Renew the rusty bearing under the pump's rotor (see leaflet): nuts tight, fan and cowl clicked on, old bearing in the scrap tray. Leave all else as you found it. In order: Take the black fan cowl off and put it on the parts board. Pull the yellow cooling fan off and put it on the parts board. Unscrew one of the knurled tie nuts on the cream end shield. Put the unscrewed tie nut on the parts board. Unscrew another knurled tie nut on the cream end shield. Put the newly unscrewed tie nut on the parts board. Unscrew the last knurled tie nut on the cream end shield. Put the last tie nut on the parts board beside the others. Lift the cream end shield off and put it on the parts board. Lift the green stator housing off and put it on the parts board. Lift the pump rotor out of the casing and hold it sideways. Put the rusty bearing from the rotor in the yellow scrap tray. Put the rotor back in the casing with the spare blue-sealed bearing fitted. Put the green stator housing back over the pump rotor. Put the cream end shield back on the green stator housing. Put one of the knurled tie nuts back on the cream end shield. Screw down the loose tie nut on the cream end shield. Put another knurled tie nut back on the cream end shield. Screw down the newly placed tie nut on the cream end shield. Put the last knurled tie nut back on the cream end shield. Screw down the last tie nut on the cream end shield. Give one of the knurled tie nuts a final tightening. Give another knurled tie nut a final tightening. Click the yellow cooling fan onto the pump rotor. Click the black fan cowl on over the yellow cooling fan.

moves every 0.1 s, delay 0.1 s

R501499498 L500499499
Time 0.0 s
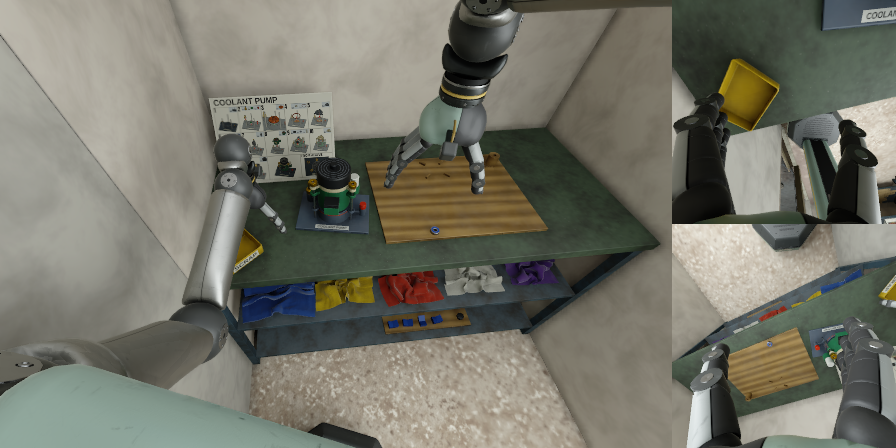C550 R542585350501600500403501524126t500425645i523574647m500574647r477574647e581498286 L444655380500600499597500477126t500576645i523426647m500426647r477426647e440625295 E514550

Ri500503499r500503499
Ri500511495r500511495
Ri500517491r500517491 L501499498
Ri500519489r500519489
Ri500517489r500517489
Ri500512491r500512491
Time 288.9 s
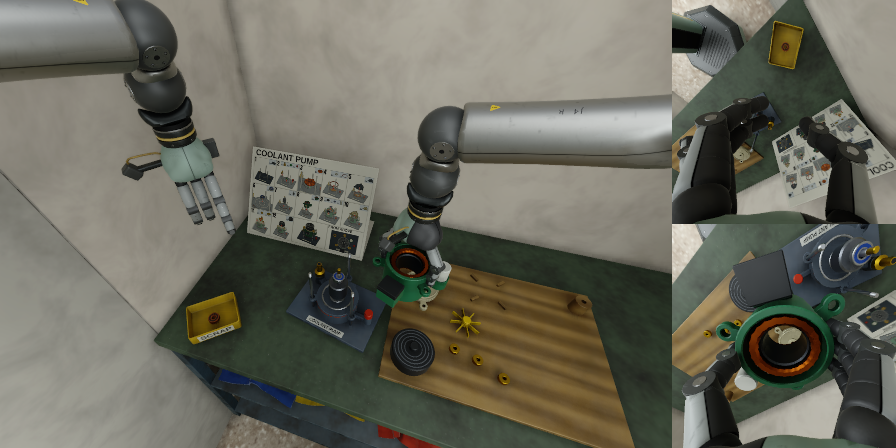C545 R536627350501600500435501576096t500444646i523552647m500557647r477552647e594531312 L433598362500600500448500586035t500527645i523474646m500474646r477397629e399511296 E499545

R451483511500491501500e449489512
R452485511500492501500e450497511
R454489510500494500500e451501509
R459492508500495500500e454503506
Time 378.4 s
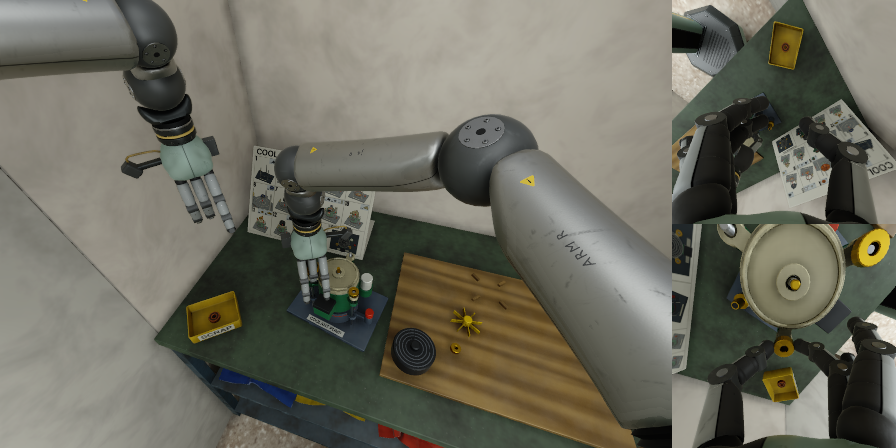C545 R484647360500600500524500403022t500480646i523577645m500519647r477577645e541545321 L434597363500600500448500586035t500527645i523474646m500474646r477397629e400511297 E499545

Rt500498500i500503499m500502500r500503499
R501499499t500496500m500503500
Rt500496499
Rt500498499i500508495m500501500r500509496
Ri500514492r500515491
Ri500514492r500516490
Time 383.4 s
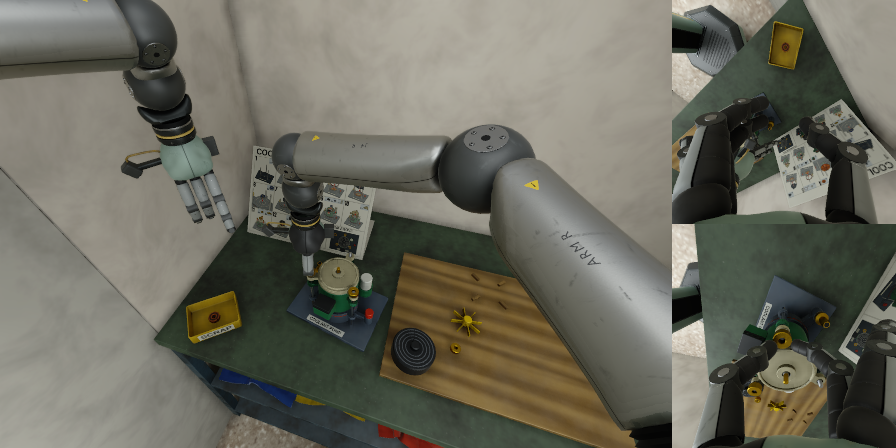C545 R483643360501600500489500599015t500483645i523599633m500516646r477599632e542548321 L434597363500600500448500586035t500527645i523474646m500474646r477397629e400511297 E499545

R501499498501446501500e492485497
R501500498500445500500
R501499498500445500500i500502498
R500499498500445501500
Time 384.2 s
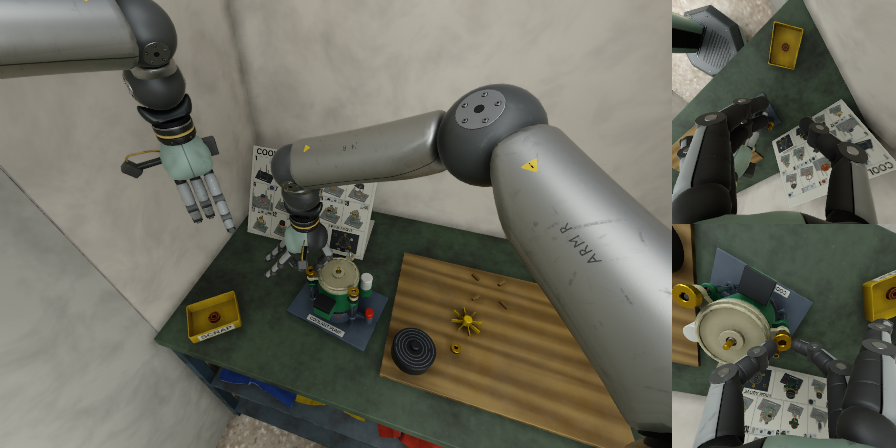C545 R484643360500600500402500482015t500483645i523596635m500516646r477599632e539537319 L434597363500600500448500586035t500527645i523474646m500474646r477397629e400511297 E499545

R501499499501444500500i500504496e498503500
R502499499501445500500i500504496e498503500
R502499498501445500500e498503500
R502499499501445501500e498501500
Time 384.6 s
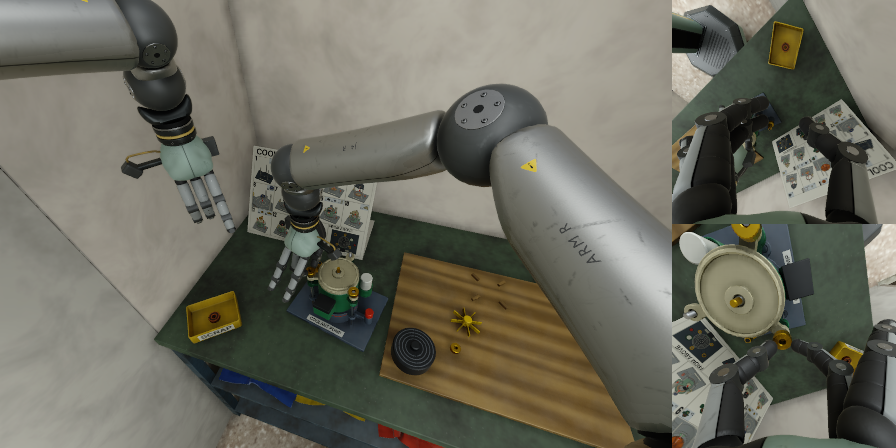C545 R483643360500600500447500415015t500483645i523599633m500516646r477599632e538537319 L434597363500600500448500586035t500527645i523474646m500474646r477397629e400511297 E499545

R501499499500445501500e498502500
R502499499500445500500e497504500
R502500498501445500500e498503500
R501499499501445501500e499502500
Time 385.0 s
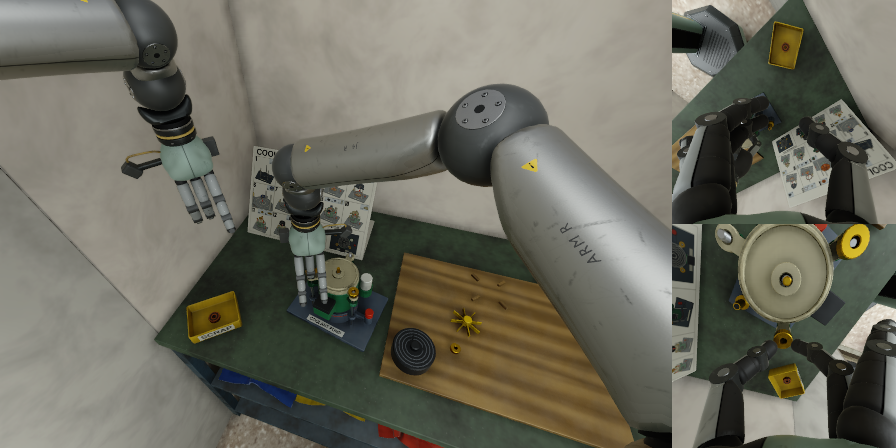C545 R484643360500600500527500404015t500483645i523599633m500516646r477599632e539537319 L434598363500600500448500586035t500527645i523474646m500474646r477397629e400511297 E499545

R501499499501444501500e498502500
R501499499500445500500e496501499
R502499499501445500500e495500499
R502499499501445500500e498502500
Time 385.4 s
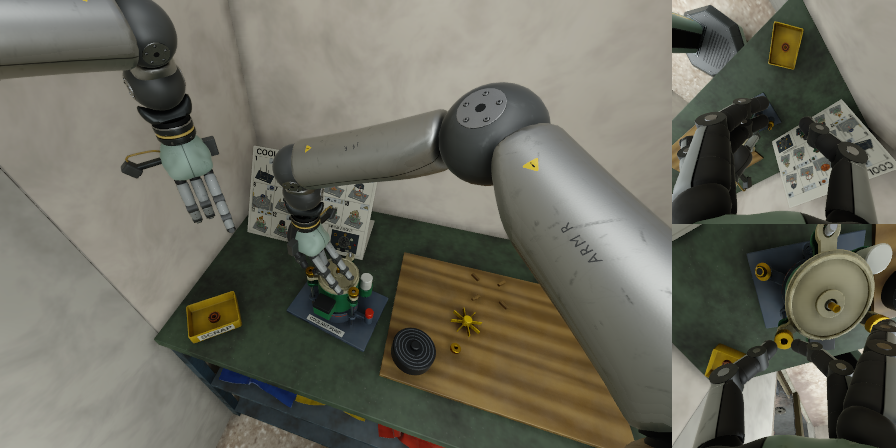C545 R484643360500600500590500455015t500483645i523599633m500516646r477599632e538537319 L434597363500600500448500586035t500527645i523474646m500474646r477397629e400511297 E499545

R502499499501445501500e499505501
R501499499500446501500e498503500
R501499499500445500500e495498498
R501499499501444500500
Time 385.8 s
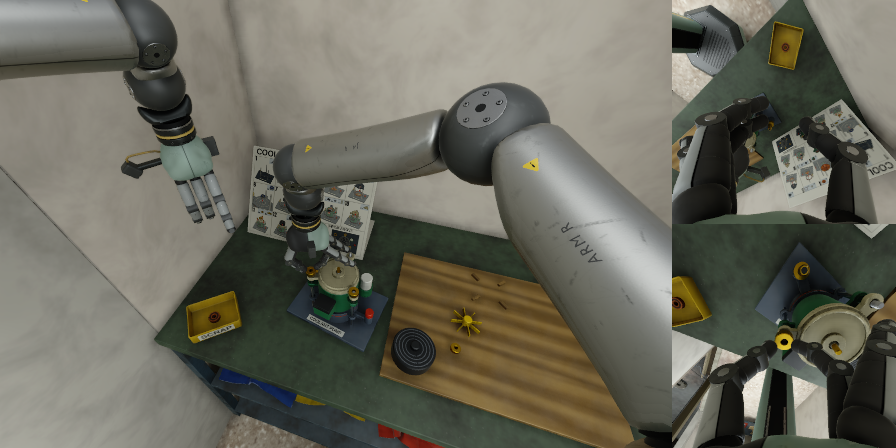C545 R484643360500600500593500536015t500483645i523599633m500516646r477599632e539537319 L434597363500600500448500586035t500527645i523474646m500474646r477397629e400511297 E499545

R500500498501447501500
R500504498500466501500
R501508499500490500500
R502506499500519500500
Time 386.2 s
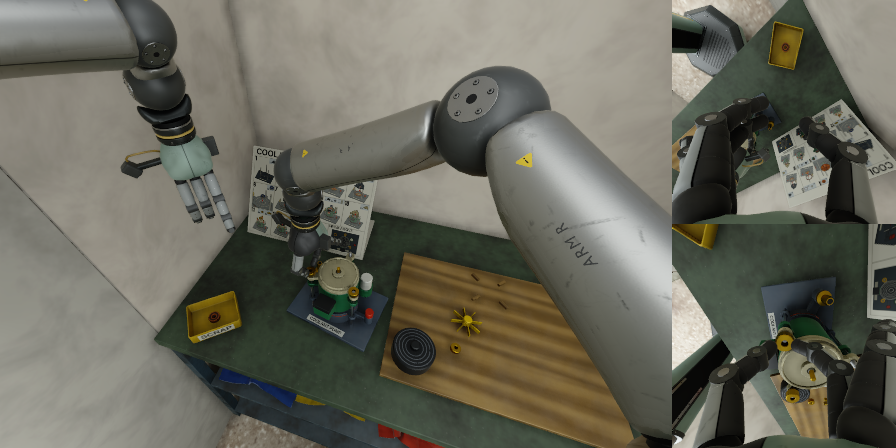C545 R484644360500600500548500588015t500483645i523599633m500516646r477599632e536533317 L434597363500600500448500586035t500527645i523474646m500474646r477397629e400511297 E499545

R502504498500542500500
R502504498499553500500
R502503498499557500500m500500501
R503502498499557499500
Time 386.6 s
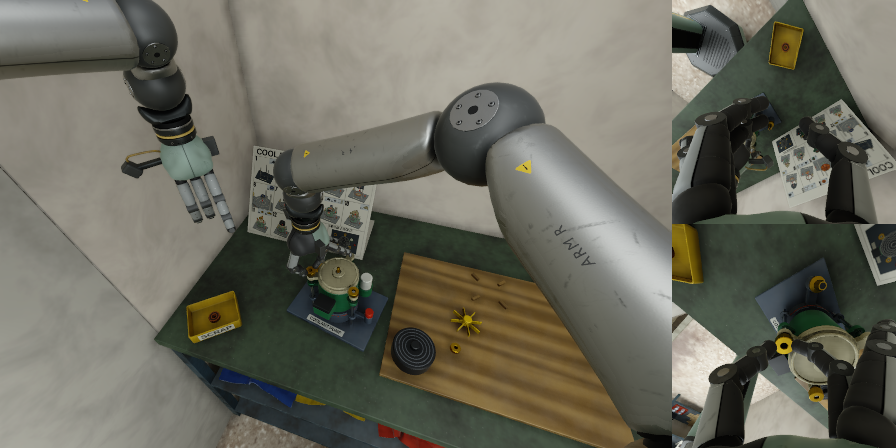C545 R484645360500600501584500555016t500482645i523599633m500517646r477599632e538538319 L434597363500600500448500586035t500527645i523474646m500474646r477397629e400511297 E499545

R502502497499556499500m500499501
R502502498500556500500
R502502498500557500500m500497500
R503501498499557500500
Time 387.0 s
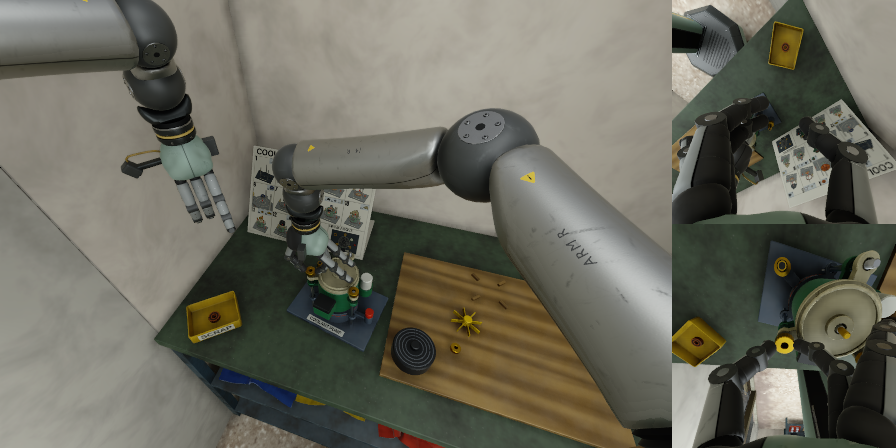C545 R484645360500600501597500475019t500482645i523599633m500519648r477599632e541545321 L434597363500600500448500586035t500527645i523474646m500474646r477397629e400511297 E499545

R503501498499557499500m500496499e498513500
R502501498499557499500m500495499e497507501
R501501497500556499500e496501500
R502501498500556500500
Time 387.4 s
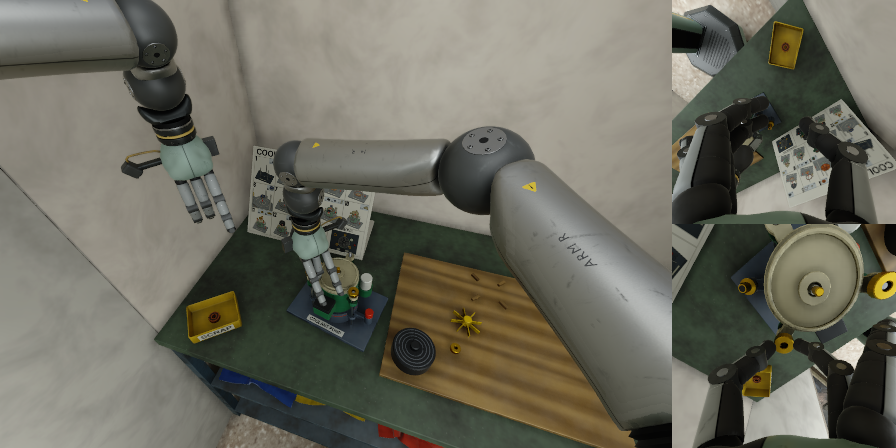C545 R483646360500600500546500411019t500481645i523599633m500518648r477599632e542549321 L434597363500600500448500586035t500527645i523474646m500474646r477397629e400511297 E499545

R502501498499557500500t500502500m500495498e498505500
R501501498499557500500m500494498e496500500
R501501498499556499500e494499500
R501501498499557500500t500503499m500494498e497504499
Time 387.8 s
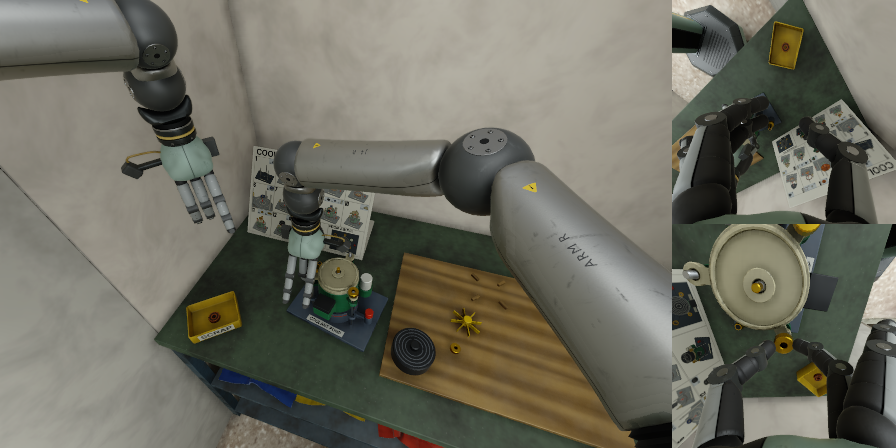C545 R483646360500600501466501406019t500481645i523599633m500517647r477599632e542549321 L434597363500600500448500586035t500527645i523474646m500474646r477397629e400511297 E499545

R501501498499557500500e497503499
R501501498499557500500t500504499m500494497e497502500
R501501499500556500500e498504500
R501501499500557500500e498504500
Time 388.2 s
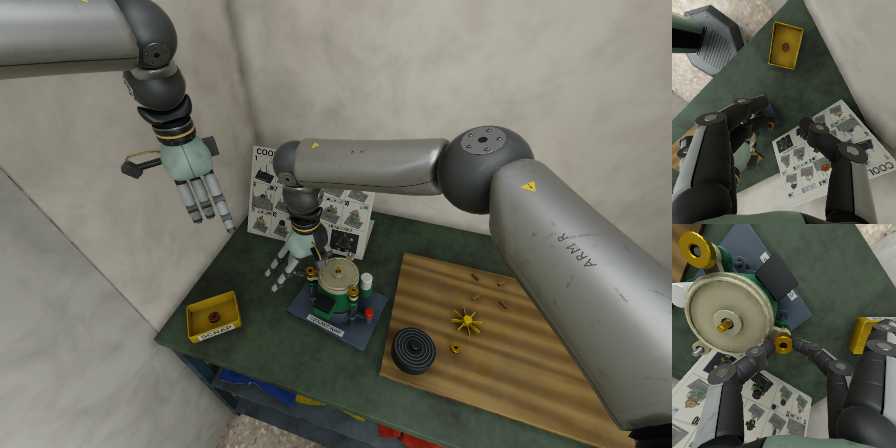C545 R483646360500600500408500462019t500481645i523599633m500517647r477599632e542549321 L434597363500600500448500586035t500527645i523474646m500474646r477397629e400511297 E499545

R502501498499557500500t500505499m500494498e498504499
R501501499499557500500e496503499
R501501499499556500500t500505499m500493498e497504500
R501501498500556500500e499501501
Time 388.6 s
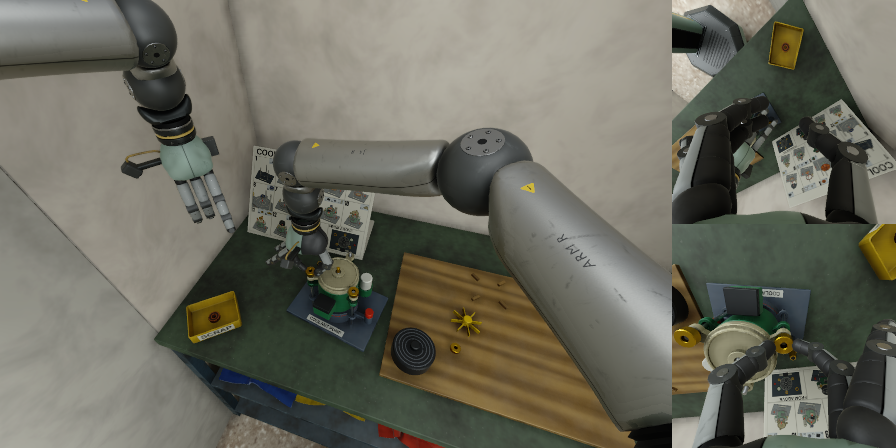C545 R483645360500600500410500543018t500481645i523599633m500517647r477599632e541549321 L434597363500600500448500586035t500527645i523474646m500474646r477397629e400511297 E499545

R501501499500557500500
R502501499500557500500t500506498e500510501
R502500498500554500500m500492498e500505501
R502496499500535500500
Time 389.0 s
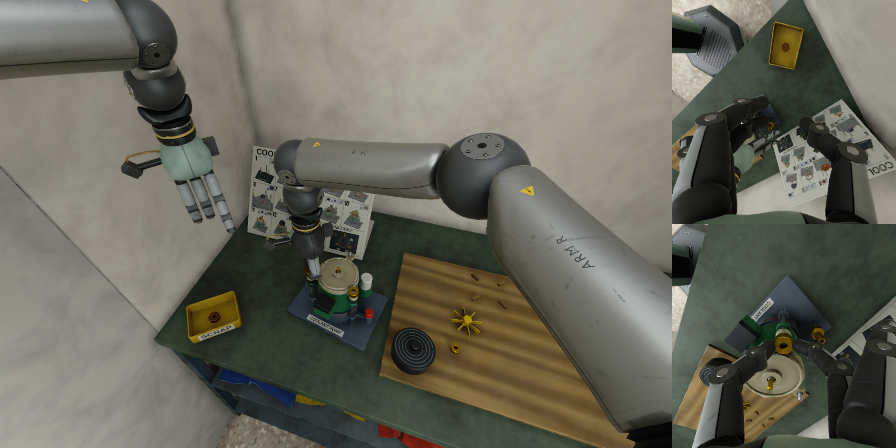C545 R483646360500600500471500596018t500481645i523599633m500517647r477599632e542552321 L434598363500600500448500586035t500527645i523474646m500474646r477397629e400511297 E499545

R502492499500513500500t500506498
R501492499500503500500t500506498
R501496498t500502500m500497499
Rt500498501m500503501
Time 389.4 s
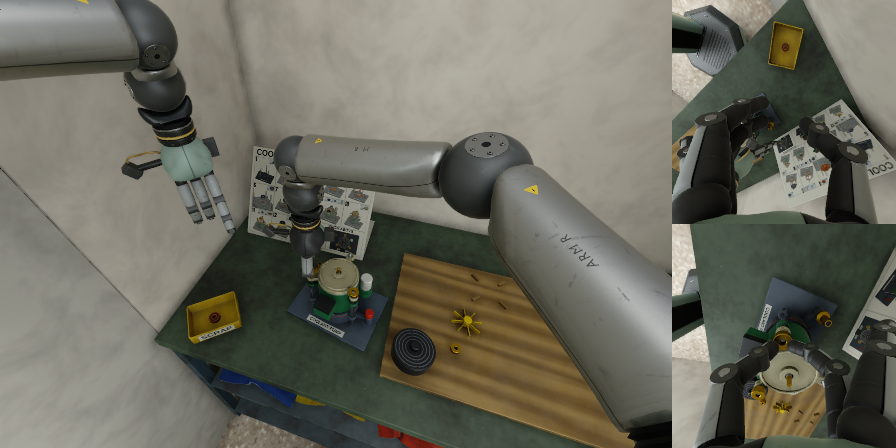C545 R484644360500600500502500600007t500486644i523599633m500510645r477599632e543551321 L434598363500600500448500586035t500527645i523474646m500474646r477397629e400511297 E499545

Rt500496501m500506501
R502499499500498500500m500506502
R501499498500480500500m500504501
R500499498500460501500e494489498
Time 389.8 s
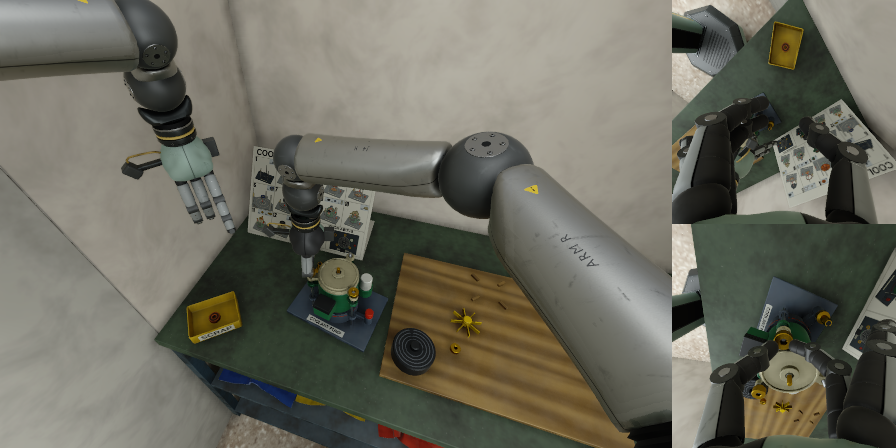C545 R484644360500600500501500600013t500484644i523599633m500514646r477599632e543551321 L434598363500600500448500586035t500527645i523474646m500474646r477397629e400511297 E499545

R500499498500450501500
R501499498501448501500
R500499498501448501500
R501499498501448500500e492486497
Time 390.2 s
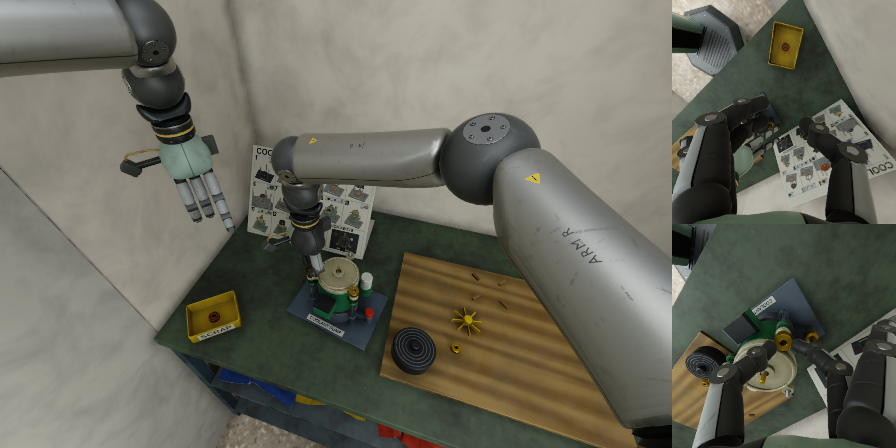C545 R483643360500600500438500578016t500483645i523599633m500516647r477599632e542544321 L434597363500600500448500586035t500527645i523474646m500474646r477397629e400510297 E499545

R501499498501447500500
R501499498500448500500
R501500498500448501500
R501499498500447501500e495495498
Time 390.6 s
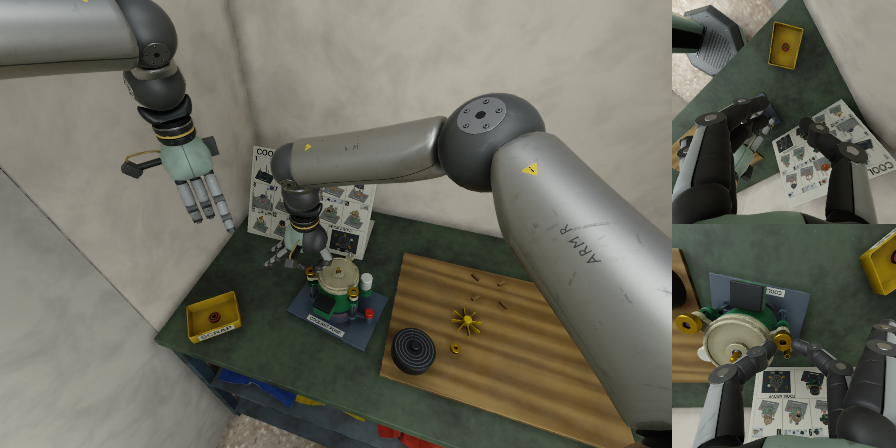C545 R483644360500600500401500511016t500483645i523599633m500516647r477599632e539539319 L434597363500600500448500586035t500527645i523474646m500474646r477397629e400511297 E499545

R502499498501448500500e496500499
R502499499501448500500e498503500
R502499499501448501500e498502500
R502499499500448501500e500505501
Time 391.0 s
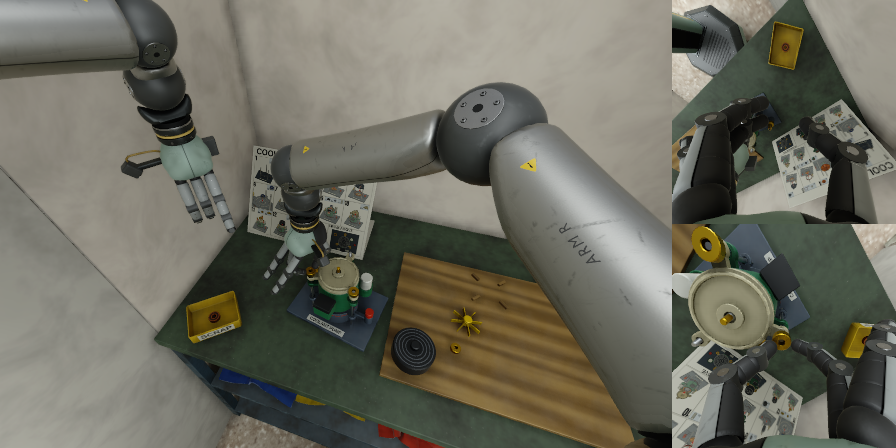C545 R483643360500600500422500437016t500483645i523599633m500516647r477599632e538537319 L434597363500600500448500586035t500527645i523474646m500474646r477397629e400511297 E499545

R502499498500448500500e500506501
R502499498501447500500
R501500498501447500500e497500499
R501499499501448501500e498503500
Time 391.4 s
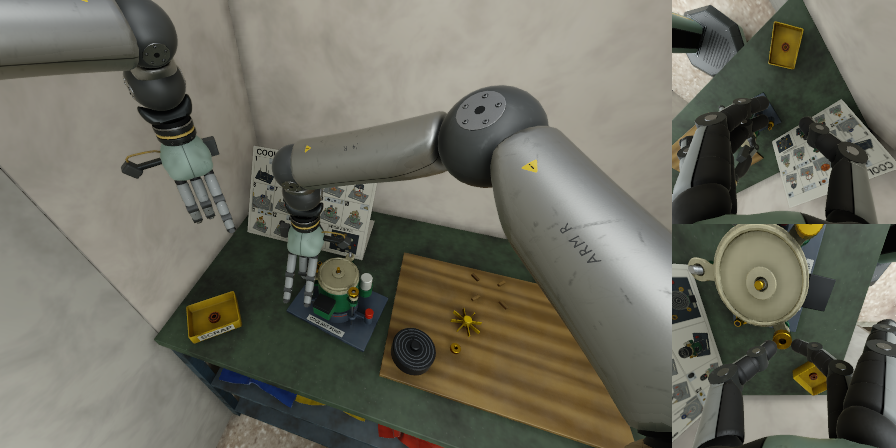C545 R484644359500600500490500401016t500483645i523599633m500516647r477599632e538537319 L434597363500600500448500586035t500527645i523474646m500474646r477397629e400511297 E499545

R502499499500448501500e499502500
R502499499501448500500e498502500
R502499499501447500500e498503500
R502499499500448500500e498503500
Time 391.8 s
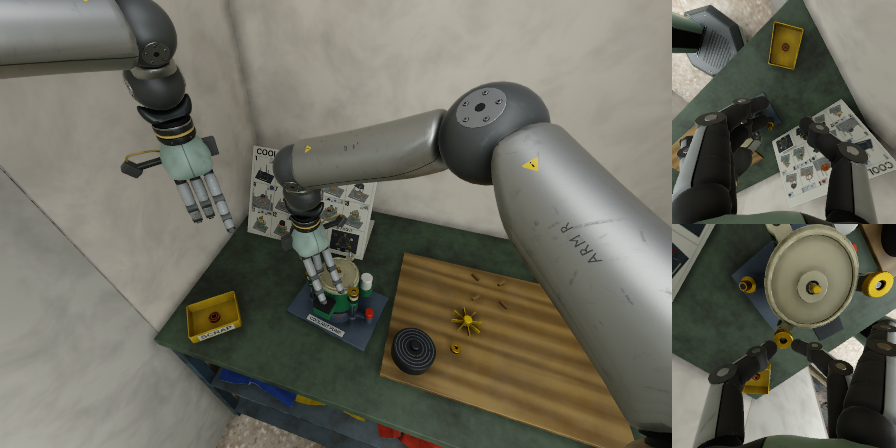C545 R484644360500600500564500423016t500483645i523599633m500516647r477599632e539537319 L434597363500600500448500586035t500527645i523474646m500474646r477397629e400511297 E499545

R501499499500448501500e498503500
R501500499501448501500e498502500
R502500499501448501500e498502500
R502499499501450500500e497502500
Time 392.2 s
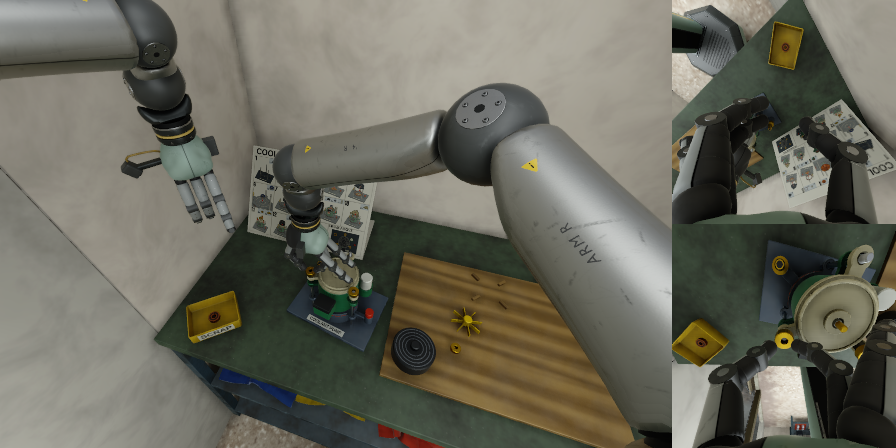C545 R484644360500600500600500491016t500483645i523599633m500516647r477599632e539537319 L434597363500600500448500586035t500527645i523474646m500474646r477397629e400511297 E499545

R501504499501467500500
R501508499500490500500
R501507498500518500500
R501503498500540500500
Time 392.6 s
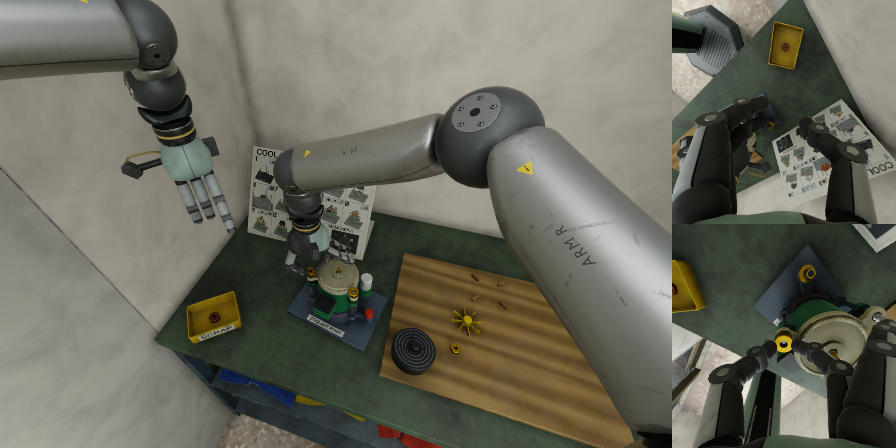C545 R484645360500600500593500538016t500483644i523599633m500516646r477599632e538538319 L434598363500600500448500586035t500527645i523474646m500474646r477397629e400511297 E499545

R502503498499550500500
R502502498499554500500t500500501m500498500
R502501498499554500500m500497500
R502501498499554500500
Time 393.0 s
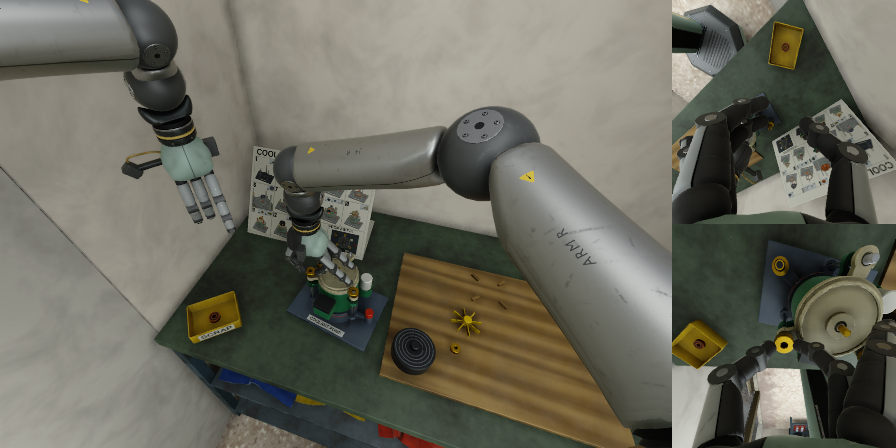C545 R484646360500600500596500472019t500482645i523599633m500518647r477599632e541544321 L434598363500600500448500586035t500527645i523474646m500474646r477397629e400511297 E499545

R502501498500554499500m500496499e499514500
R502501498500554499500t500502500
R502501498499554499500t500503499m500496499e497508501
R502501498499554500500m500496499e497502499
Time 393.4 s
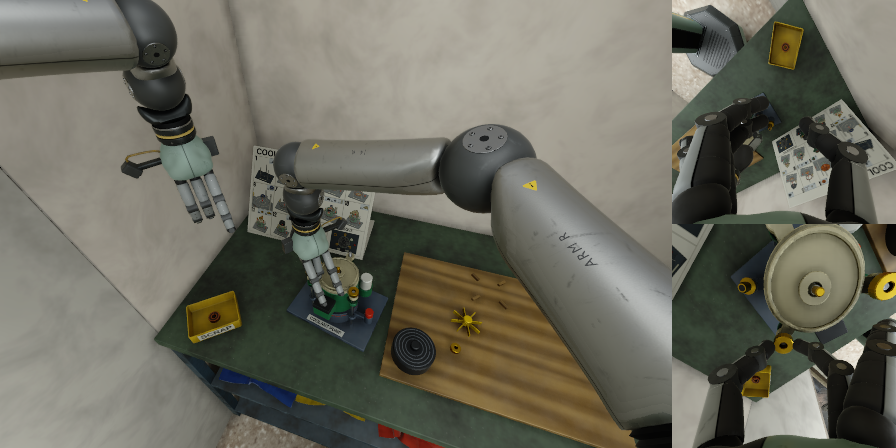C545 R483646360500600501547501412020t500480646i523599633m500518647r477599632e542549321 L434597363500600500448500586035t500527645i523474646m500474646r477397629e400511297 E499545

R501501498500553500500t500504499
R501501498499553500500t500504499m500495499e497503500
R502501498499553500500e496498499
R501500498499554499500t500505499
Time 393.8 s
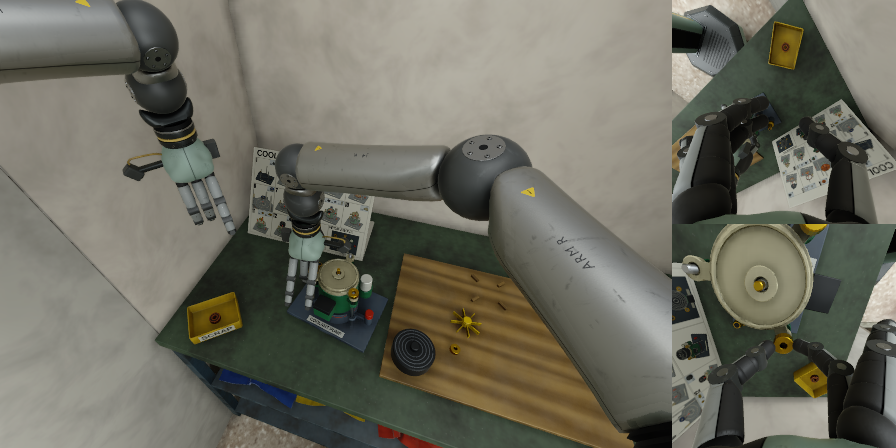C545 R483647360500600500471500404019t500480646i523599633m500517647r477599632e542551321 L434598363500600500448500586035t500527645i523474646m500474646r477397629e399511297 E499545

R501500498499554499500t500505498e495503500
R501501498499554500500m500494498e496499499
R501500498500553500500t500506498e498502500
R501500498500553500500e498502500
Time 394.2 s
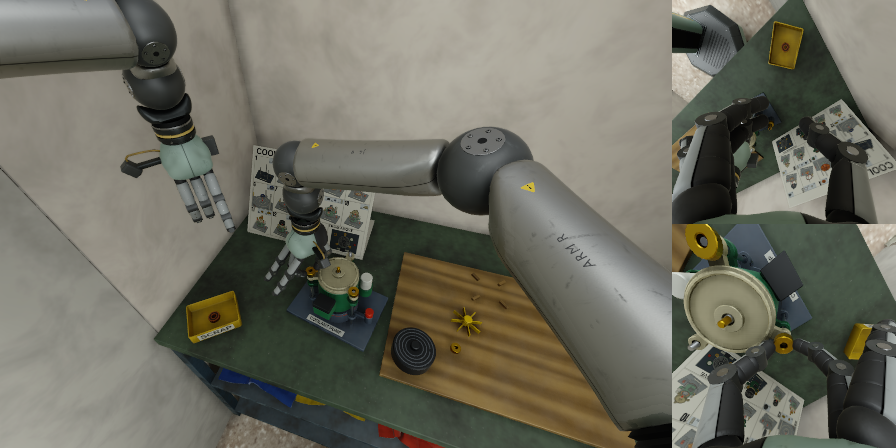C545 R483646360500600500411500454019t500481645i523599633m500517647r477599632e542549321 L434597363500600500448500586035t500527645i523474646m500474646r477397629e400511297 E499545

R501500498499554500500m500494498
R501500498499553500500t500506498m500493498e497503499
R501500498499553500500t500507498e497499500
R501500498500552500500m500493497e498500499
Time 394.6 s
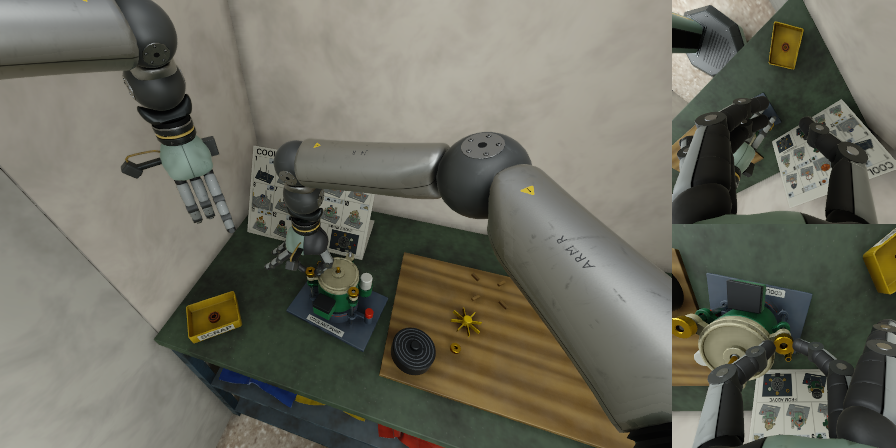C545 R483646360500600500405500532019t500481645i523599633m500517647r477599632e542550321 L434597363500600500448500586035t500527645i523474646m500474646r477397629e400511297 E499545

R501500498500552500500m500492497e498503501
R501500498500552500500t500507498 Le503503502
R501500499500552500500t500507498e498505500
R501499499499551500500m500491497 Le504503501
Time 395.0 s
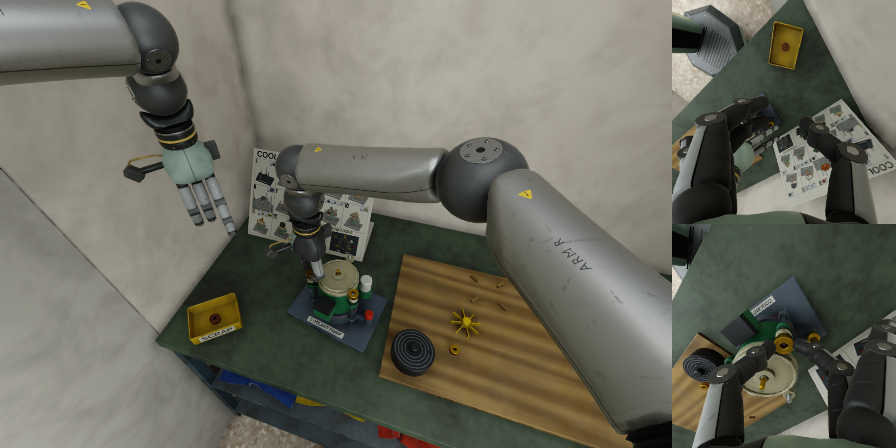C545 R483648360500600500455500589019t500481645i523599633m500518647r477599632e542553321 L434599363500600500448500586035t500527645i523474646m500474646r477397629e399511297 E499545

R501495499500532500500t500507498e498500500
R501491499500512500500 Le503504502
R501491499t500507498m500490497
Rt500499500m500500501
